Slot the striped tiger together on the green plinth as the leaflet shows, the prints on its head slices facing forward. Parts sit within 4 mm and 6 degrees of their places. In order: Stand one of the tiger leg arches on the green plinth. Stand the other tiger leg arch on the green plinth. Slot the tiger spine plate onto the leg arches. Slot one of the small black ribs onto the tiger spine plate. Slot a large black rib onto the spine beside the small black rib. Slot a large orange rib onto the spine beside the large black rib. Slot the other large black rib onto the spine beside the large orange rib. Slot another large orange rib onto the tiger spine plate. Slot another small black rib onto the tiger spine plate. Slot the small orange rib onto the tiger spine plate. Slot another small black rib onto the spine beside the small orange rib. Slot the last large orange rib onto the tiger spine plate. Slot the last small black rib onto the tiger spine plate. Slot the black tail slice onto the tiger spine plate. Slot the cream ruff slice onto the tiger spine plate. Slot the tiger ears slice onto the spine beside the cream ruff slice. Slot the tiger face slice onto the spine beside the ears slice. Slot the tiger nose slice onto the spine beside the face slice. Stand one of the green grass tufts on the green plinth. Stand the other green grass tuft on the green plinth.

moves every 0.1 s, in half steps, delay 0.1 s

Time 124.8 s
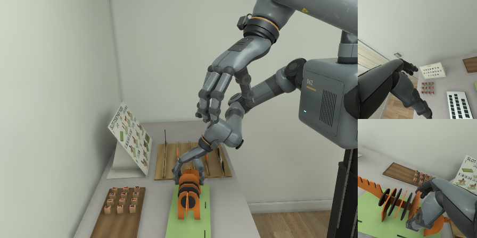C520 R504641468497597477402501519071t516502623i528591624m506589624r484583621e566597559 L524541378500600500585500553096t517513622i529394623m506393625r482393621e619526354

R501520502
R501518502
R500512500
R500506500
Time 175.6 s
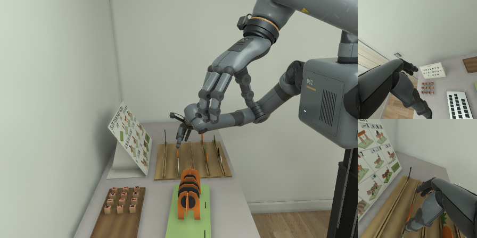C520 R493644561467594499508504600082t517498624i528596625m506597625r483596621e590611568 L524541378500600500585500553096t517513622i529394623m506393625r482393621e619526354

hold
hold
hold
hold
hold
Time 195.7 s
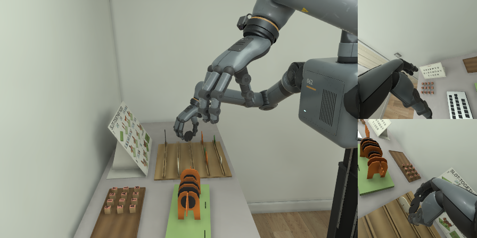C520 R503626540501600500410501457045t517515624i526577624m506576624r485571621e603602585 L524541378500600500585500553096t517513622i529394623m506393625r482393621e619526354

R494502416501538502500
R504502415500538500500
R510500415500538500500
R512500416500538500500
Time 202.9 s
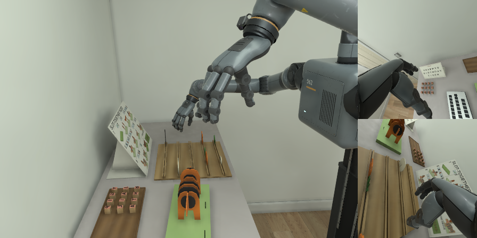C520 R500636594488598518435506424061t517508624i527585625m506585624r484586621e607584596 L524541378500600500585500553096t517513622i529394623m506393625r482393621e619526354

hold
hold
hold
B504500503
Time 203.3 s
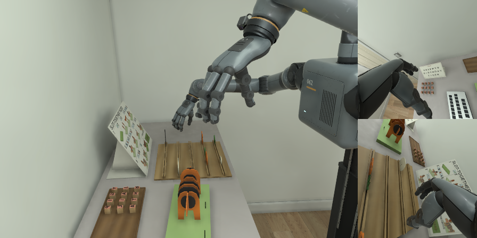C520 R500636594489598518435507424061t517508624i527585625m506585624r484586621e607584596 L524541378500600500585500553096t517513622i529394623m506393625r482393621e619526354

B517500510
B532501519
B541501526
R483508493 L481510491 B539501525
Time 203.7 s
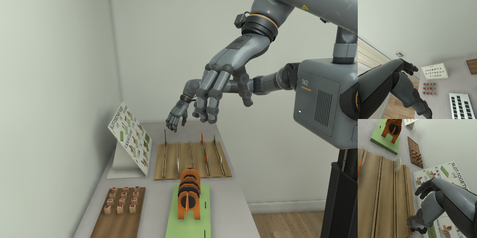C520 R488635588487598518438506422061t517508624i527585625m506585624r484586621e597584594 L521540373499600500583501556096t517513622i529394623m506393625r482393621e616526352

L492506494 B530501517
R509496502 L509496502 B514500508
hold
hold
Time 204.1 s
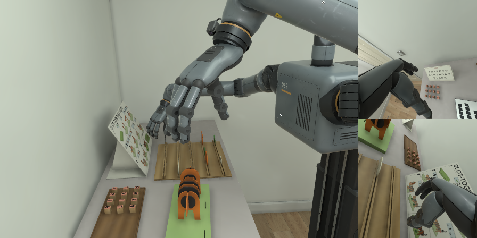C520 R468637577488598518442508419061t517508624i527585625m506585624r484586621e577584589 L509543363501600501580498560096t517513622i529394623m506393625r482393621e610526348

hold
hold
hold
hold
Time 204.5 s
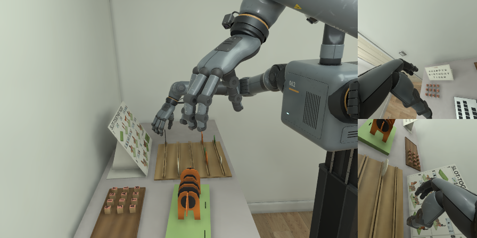C520 R474635579487598517442506419061t517508624i527585625m506585624r484586621e579584589 L515540366499600500580501559096t517513622i529394623m506393625r482393621e610526349

hold
hold
hold
R502498516500498502500t500502499i500497500m500497500r500497500
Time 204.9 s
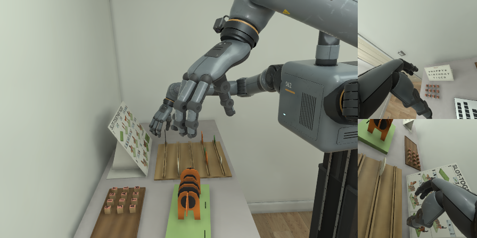C520 R472636579487598517442507419061t517508624i527585625m506585624r484586621e578584589 L513541365500600500580500559096t517513622i529394623m506393625r482393621e610526349

R493502531502492501500t500508500i499491500m500492500r501492500
R489502556503482503500t500512500i499488500m500488500r501488500
R491498582505474505500t500512500i499488500m500488500r501488500
R495494598508468508500t500510500i499488500m500489500r501488500
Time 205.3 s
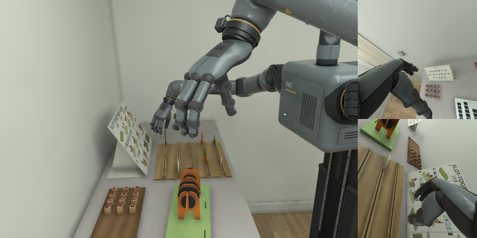C520 R471636588483597518449507414042t517517624i526575625m506576624r485576621e576584588 L512541364500600500580500559096t517513622i529394623m506393625r482393621e610526349

R494494604508466508500t500509500i500495500r500495500 L505498503
R494502594506470509500t500508500i500495500m500496500r500494500
R494510576506476507500t500503500m500496500
R496518542505484503500t500499500i500499500m500500501
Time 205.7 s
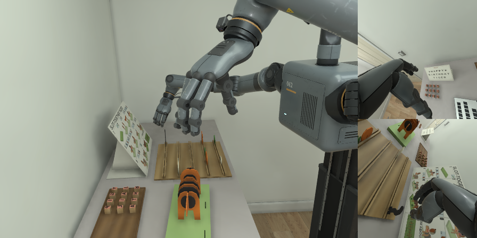C520 R469636608473595516470508405022t517527624i525566625m506567624r486567621e565581584 L513541365500600500580500559096t517513622i529394623m506393625r482393621e610526349

R498518517t501506499i500496499m500498500
R501512506t500502500i500499500m500499500
R502504501t500504499i500497499m500498499
Rt500499500i500501500m500499500
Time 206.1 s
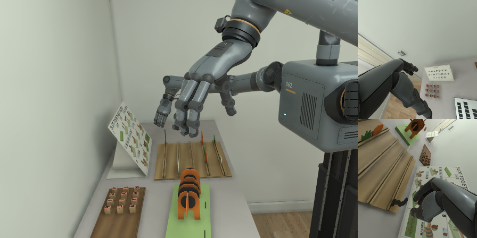C520 R469639612471594516475509404017t517530623i525563624m506565625r486565621e557579581 L513541365500600500580500559096t517513622i529394623m506393625r482393621e610526349

hold
hold
hold
hold
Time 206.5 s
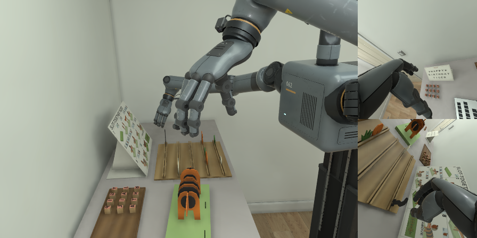C520 R469639612472594516475509404018t517530623i525564624m506564625r486565621e557579581 L513541365500600500580500559096t517513622i529394623m506393625r482393621e610526349

R499520502
R494542501501502498500
R494556499
R500556502
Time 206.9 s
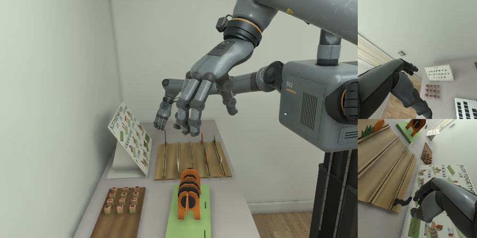C520 R468645612473595517474510404018t517530623i525564624m506564625r486565621e554580578 L513541365500600500580500559096t517513622i529394623m506393625r482393621e610526349

R513538501
R523516501
R521504501
hold
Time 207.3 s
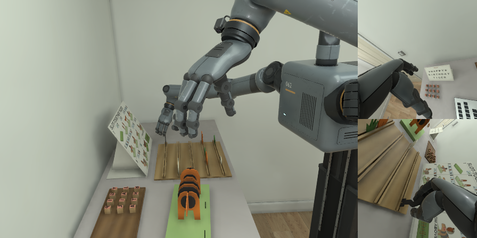C520 R471652612473595517474510404018t517530623i525564624m506564625r486565621e554583577 L513541365500600500580500559096t517513622i529394623m506393625r482393621e610526349

hold
hold
hold
hold
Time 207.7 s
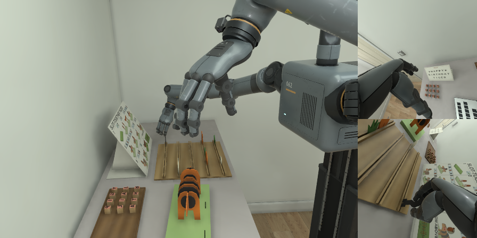C520 R471652612473595517474510404018t517530623i525564624m506564625r486565621e556583578 L513541365500600500580500559096t517513622i529394623m506393625r482393621e610526349

R502498501
hold
hold
hold
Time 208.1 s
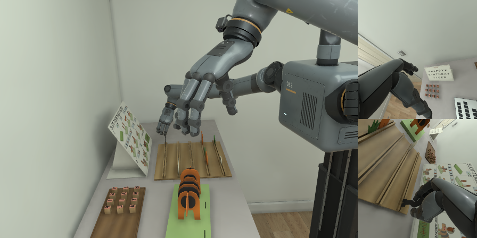C520 R471652612473595517474510404018t517530623i525564624m506564625r486565621e556583578 L513541365500600500580500559096t517513622i529394623m506393625r482393621e610526349

hold
hold
R500498500
hold
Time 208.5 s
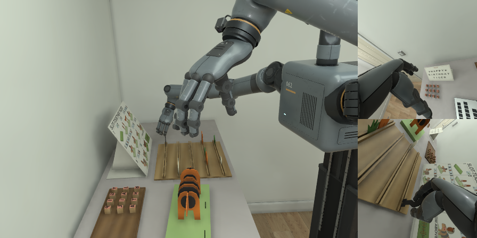C520 R471652612473595517474510404018t517530623i525564624m506564625r486565621e556583578 L513541365500600500580500559096t517513622i529394623m506393625r482393621e610526349

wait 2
Rt500504500i500497500m500495500r500495500
R500500500
Ri500497500m500495500r501494500
Rt500503500i500496500m500495500r501494500
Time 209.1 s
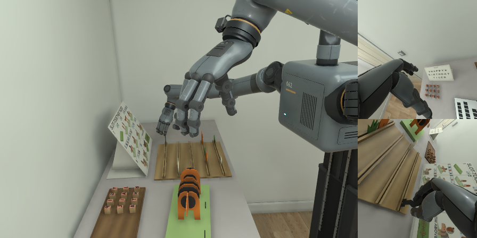C520 R471652612473595517474510404012t517532623i525562624m506560625r486561621e556583578 L513541365500600500580500559096t517513622i529394623m506393625r482393621e610526349

Rt500503500m500495500r501494500
Rt500499500i500501500m500495500r501494500
Rt500501500i500499500m500499500
Rt500503499
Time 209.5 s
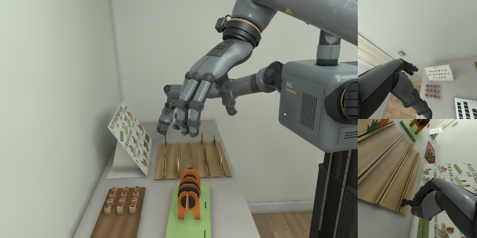C520 R471652612473595517474510404008t517533624i525561625m506554625r487554621e556583578 L513541365500600500580500559096t517513622i529394623m506393625r482393621e610526349

Ri500497499
Ri500497499m500500499
hold
hold
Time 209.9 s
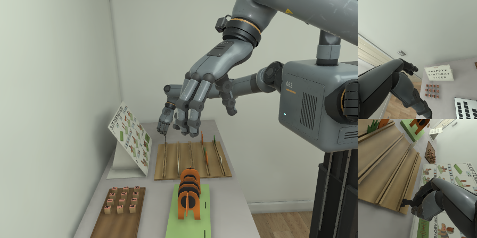C520 R471652612473595517474510404007t517534623i525560625m506555624r487552621e556583578 L513541365500600500580500559096t517513622i529394623m506393625r482393621e610526349

R500486500
R500468500
R500442498
R501420498
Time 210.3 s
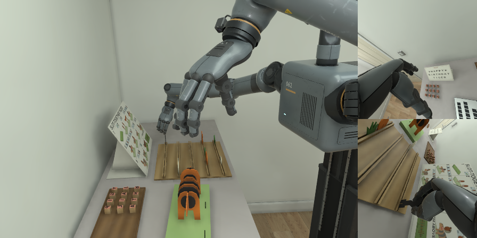C520 R471648612473595517474510404007t516534623i525560625m506554624r487552621e557583579 L513541365500600500580500559096t517513622i529394623m506393625r482393621e610526349

R503404495
R504398491500504500500e532466531
R503394485498506500500e532460529
R503396479498506500500
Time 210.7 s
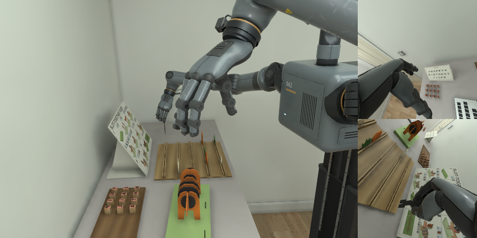C520 R471629612473595518473511404007t516534623i525560625m506554624r487552621e564577586 L513541365500600500580500559096t517513622i529394623m506393625r482393621e610526349

R503398470498508500500
R505402462498508500500
R508410449500506500500
R511418436500506500500
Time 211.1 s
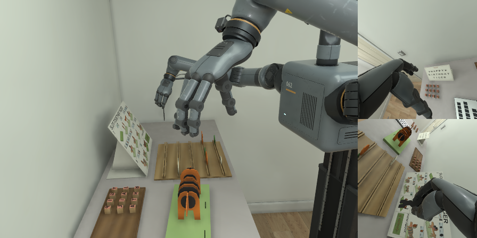C520 R472607606474595519467510406007t516534623i525560625m506554624r487552621e571570590 L513541365500600500580500559096t517513622i529394623m506393625r482393621e610526349

R514436421498508500500
R515454410498508500500
R515474402498508499500e527496508
R516490397498506499500e524498507
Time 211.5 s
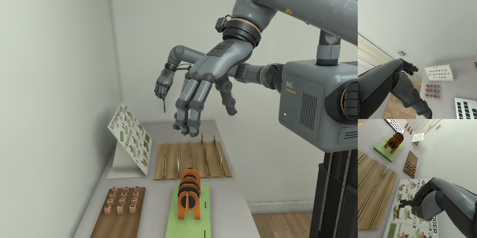C520 R475592589474594521462510408007t516534623i525560625m506554624r487552621e577567593 L513541365500600500580500559096t517513622i529394623m506393625r482393621e610526349

R516502393498506500500
R517504393498508500500
R518504395498508500500
R518506395498506500500
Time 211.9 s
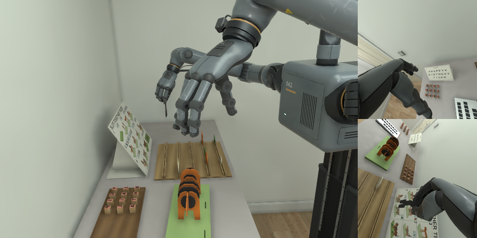C520 R478591567476595522457510410007t516534623i525560625m506554624r487552621e581567594 L513541365500600500580500560096t517513622i529394623m506393625r482393621e610526349

R518504395498506500500
R518502397498508500500
R518504397498508500500e481466496
R518504395500506500500e474456494
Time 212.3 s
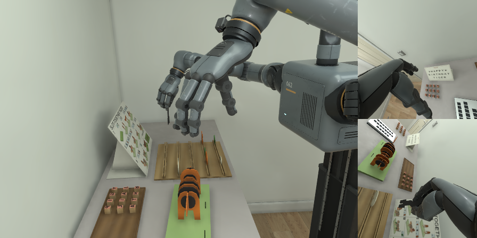C520 R482592544477595523452509413007t516534623i525560625m506554624r487552621e580565594 L513541365500600500580500559096t517513622i529394623m506393625r482393621e610526349

R516504397498506500500e465464490
R516504397498508500500e455484486
R516504397498508500500e441510477
R516504395498508500500
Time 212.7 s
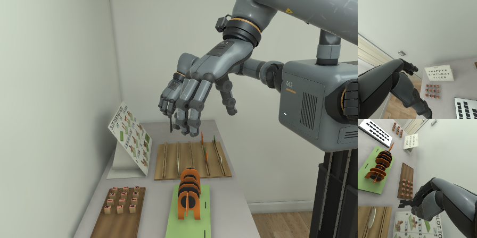C520 R486593521478594524447509416007t516534623i525560625m506554624r487552621e572557592 L513541365500600500580500560096t517513622i529394623m506393625r482393621e610526349

R514502396498508500500
R516502395498508500500
R518502395498506500500
R518502395498506500500
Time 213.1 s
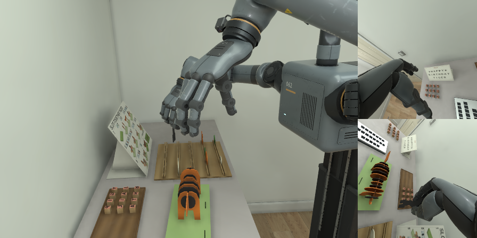C520 R490593498480595525442509419007t516534623i525560625m506554624r487552621e556566583 L513541365500600500580500559096t517513622i529394623m506393625r482393621e610526349

R516502397498506500500
R515502400500506500500
R513500419
R510500440
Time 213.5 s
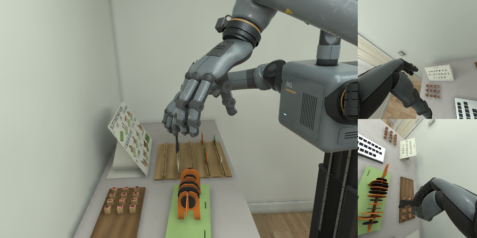C520 R494594476481595526438509422007t516534623i525560625m506554624r487552621e539573566 L513541365500600500580500560096t517513622i529394623m506393625r482393621e610526349

R508500463498500500500
R505500478
R502500491
hold
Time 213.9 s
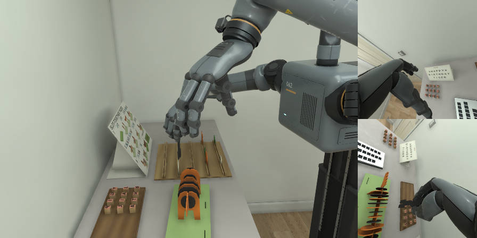C520 R496594466481595526437508422007t516534623i525560625m506554624r487552621e534574558 L513541365500600500580500559096t517513622i529394623m506393625r482393621e610526349

hold
hold
B500500497
B498500488
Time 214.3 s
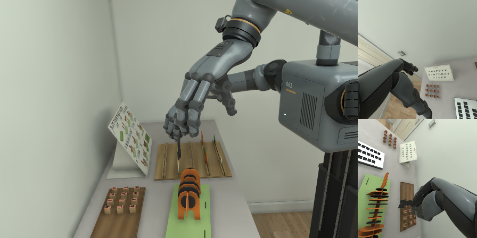C520 R495594465481595525437508422007t516534623i525560625m506554624r487552621e534574557 L513541365500600500580500559096t517513622i529394623m506393625r482393621e610526349

B496500473
L499498504 B494500458
R502498506 B492500447
B489501438
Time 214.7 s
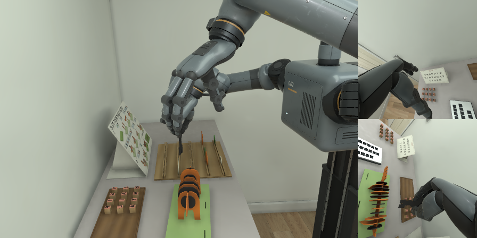C520 R497594477483595527431508428007t516534623i525560625m506554624r487552621e541574564 L506541375500600500585500552096t517513622i529394623m506393625r482393621e603526350

R502500506500502500500 B488501431
L503500501 B488501426
B488501424
L500500500 B487501424
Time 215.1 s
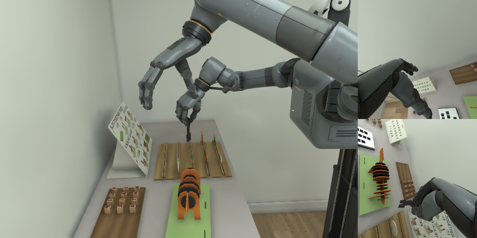C520 R506594505489595530417508444007t516534623i525560625m506554624r487552621e566574580 L493541404500600500594500534096t517513622i529394623m506393625r482393621e584526358

B487501426
B489501432
B490501440
B491501451
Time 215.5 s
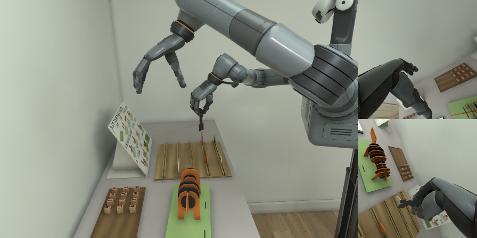C520 R521594531496595532407508463007t516534623i525560625m506554624r487552621e596574591 L487541435500600500599500513096t517513622i529394623m506393625r482393621e565526371

R497500497 B493500463
B496500476
R497500494 L498502496 B498500489
L498502493
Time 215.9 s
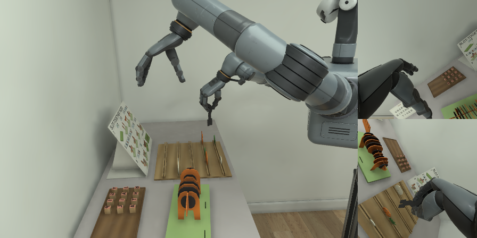C520 R530594542499595532404508473007t516534623i525560625m506554624r487552621e613574595 L486541450500600500600500502096t517513622i529394623m506393625r482393621e556526380

hold
hold
hold
R501500501500498500500
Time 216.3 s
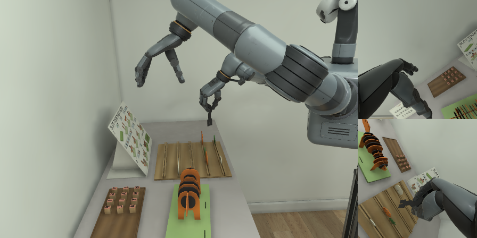C520 R530594541499595532404508473007t516534623i525560625m506554624r487552621e614574595 L486541449500600500600500503096t517513622i529394623m506393625r482393621e556526380

hold
hold
hold
R495504490
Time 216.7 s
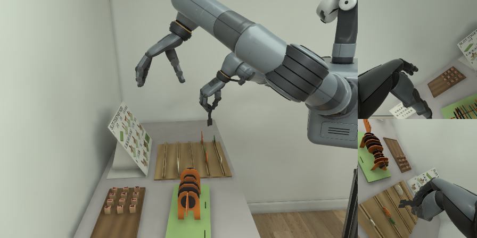C520 R530594541499595532404508472007t516534623i525560625m506554624r487552621e614574595 L486541449500600500600500503096t517513622i529394623m506393625r482393621e556526380

R489510477500504500500
R477514456500512500500
R466514438500520503500
R460510422500526503500
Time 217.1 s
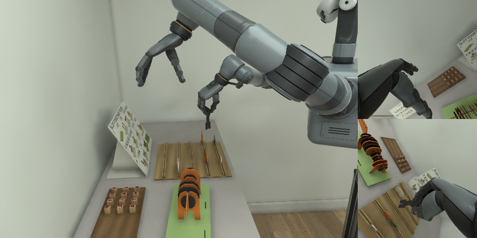C520 R526596535501595532403508478007t516534623i525560625m506554624r487552621e608575591 L486541449500600500600500503096t517513622i529394623m506393625r482393621e556526380

R455506412500530503500
R455506409500532503500
R455506412500532503500
R455510412500532503500
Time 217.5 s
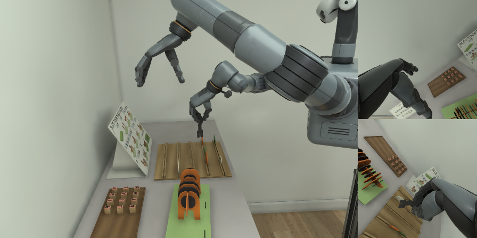C520 R517598516507595531400507501007t516534623i525560625m506554624r487552621e590576576 L486541449500600500600500503096t517513622i529394623m506393625r482393621e556526380

R457518416500532503500e443488404
R465542431500530503500e461498417
R473566449500528503500e476502436
R484576470500524503500e486492464
